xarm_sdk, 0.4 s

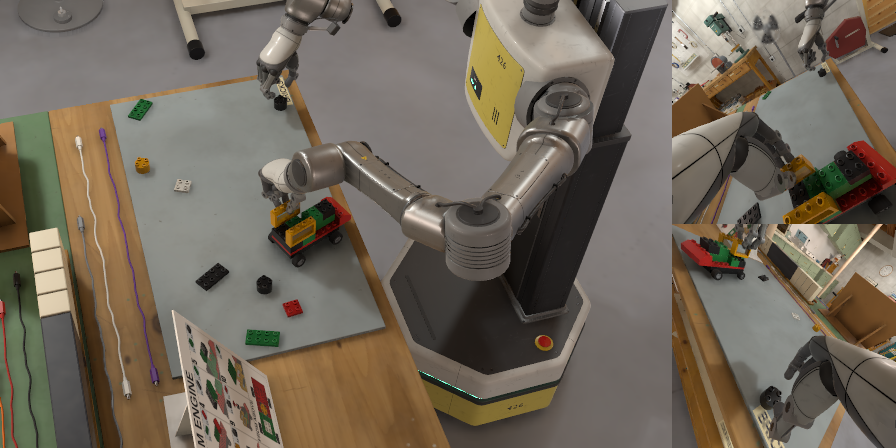R 491 -308 56, 0 0 -100, 85 52 0, 22, tips 15 24 122, 17 77 123, 7 47 80, -11 44 72. L 585 92 125, 1 -1 -100, -39 92 -1, 10, tips 16 -36 134, 26 -62 135, 6 -63 135, -11 -47 60. Base. Camera 900 1288 1518, -22 -61 -76, -96 29 4
right.set_servo_cartesian([491.4, -308.2, 56.4, -179.9, -0.2, 121.4])
right.set_gripper_position(181)
right.move_thumb(15.3, 23.8, 122.1)
right.move_index(17.2, 77.2, 123.2)
right.move_middle(6.7, 46.9, 80.2)
right.move_ring(-10.7, 43.7, 71.6)
left.set_servo_cartesian([584.8, 92.4, 124.7, -179.4, 0.1, -156.8])
left.set_gripper_position(84)
left.move_thumb(16.2, -36.0, 133.7)
left.move_index(25.6, -62.2, 135.2)
left.move_middle(6.3, -62.6, 135.0)
left.move_ring(-10.9, -47.1, 59.9)
base.move(0.0, 0.0, 0.0)

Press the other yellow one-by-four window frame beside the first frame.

right.set_servo_cartesian([491.5, -308.2, 56.4, -179.9, -0.2, 121.4])
right.move_thumb(15.1, 23.8, 122.1)
right.move_index(17.1, 77.8, 123.4)
right.move_middle(7.4, 46.9, 80.5)
right.move_ring(-10.7, 43.7, 71.0)
left.set_servo_cartesian([582.8, 93.3, 114.4, -179.4, 0.1, -156.9])
left.set_gripper_position(0)
left.move_thumb(16.7, -56.0, 126.7)
left.move_index(23.7, -52.3, 131.2)
left.move_middle(5.8, -53.2, 130.9)
left.move_ring(-10.9, -46.5, 60.2)
